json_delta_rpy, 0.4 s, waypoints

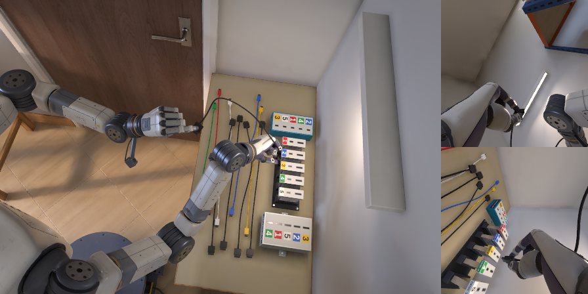R 663 -465 1000, 13 -73 -68, 98 19 -2, 0, tips 13 38 124, 18 55 126, 6 45 63, -10 43 56, -22 41 51. L 537 -239 1200, 58 -81 -11, 25 30 -92, 0, tips 17 -38 124, 17 -56 126, 7 -45 63, -10 -43 56, -22 -41 51. Base. Camera 207 -480 2000, 37 17 -91, 50 -86 4

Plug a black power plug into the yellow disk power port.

{"right": {"position": {"x": 49.0, "y": -67.3, "z": -29.7}, "rotation": {"roll": 6.0, "pitch": -6.5, "yaw": 8.2}, "thumb": {"thumb_x": 4.4, "thumb_y": 23.0, "thumb_z": -9.5}, "index": {"index_x": 3.3, "index_y": -22.8, "index_z": -10.7}, "middle": {"middle_x": 0.0, "middle_y": 0.0, "middle_z": -0.1}, "ring": {"ring_x": -0.1, "ring_y": 0.3, "ring_z": -0.2}, "little": {"little_x": 0.6, "little_y": -0.8, "little_z": 0.6}}, "left": {"position": {"x": 44.3, "y": -10.4, "z": -24.7}, "rotation": {"roll": 3.4, "pitch": -2.5, "yaw": 4.7}, "thumb": {"thumb_x": 3.7, "thumb_y": -22.2, "thumb_z": -9.1}, "index": {"index_x": 3.3, "index_y": 23.4, "index_z": -10.5}, "middle": {"middle_x": 0.0, "middle_y": 0.0, "middle_z": -0.1}, "ring": {"ring_x": -0.1, "ring_y": -0.2, "ring_z": -0.3}, "little": {"little_x": 0.4, "little_y": 0.0, "little_z": 0.0}}}
